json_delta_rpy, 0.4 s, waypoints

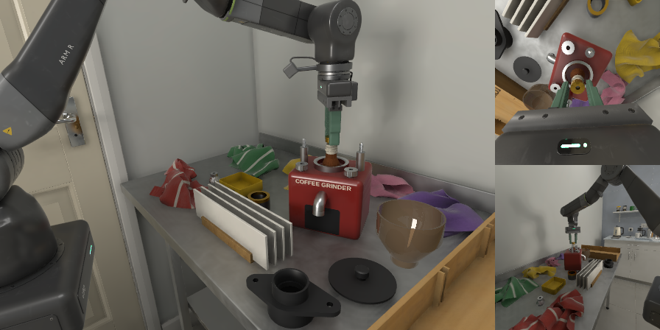R 696 -24 208, 0 0 -100, 40 92 0, 33. Base. Camera 306 -564 396, 31 88 -35, 93 -36 -7

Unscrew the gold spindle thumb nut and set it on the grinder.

{"arm": {"position": {"x": -0.3, "y": 0.5, "z": 0.3}, "rotation": {"roll": -0.1, "pitch": 0.0, "yaw": -52.5}}, "base": {"forward": 0.1, "left": 0.0, "turn_left": 0.0}}
